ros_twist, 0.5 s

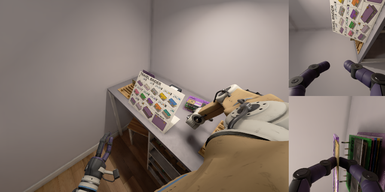R 236 -774 88, 16 -97 -20, -4 19 -98, 0, tips 0 -6 144, 0 6 146. L 368 -106 230, 66 -75 0, 0 0 -100, 24, tips 0 20 146, 0 -20 146. Base. Head -40 39. Camera 80 -59 669, 59 -50 -63, -65 -76 0

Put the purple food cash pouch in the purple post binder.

right_twist: {linear: {x: 0.002, y: 0.000, z: -0.007}, angular: {x: 0.08, y: 0.01, z: 0.00}}
right_gripper: {position: 0.000}
right_thumb: {thumb_x: 0.000, thumb_y: 0.000, thumb_z: 0.000}
right_index: {index_x: 0.000, index_y: 0.000, index_z: 0.000}
left_twist: {linear: {x: 0.000, y: 0.001, z: 0.000}, angular: {x: 0.00, y: 0.00, z: 0.00}}
left_gripper: {position: 0.024}
left_thumb: {thumb_x: 0.000, thumb_y: 0.000, thumb_z: 0.000}
left_index: {index_x: 0.000, index_y: 0.000, index_z: 0.000}
cmd_vel: {linear: {x: 0.000, y: 0.000}, angular: {z: 0.000}}
head: {pan: 0.00, tilt: 0.00}
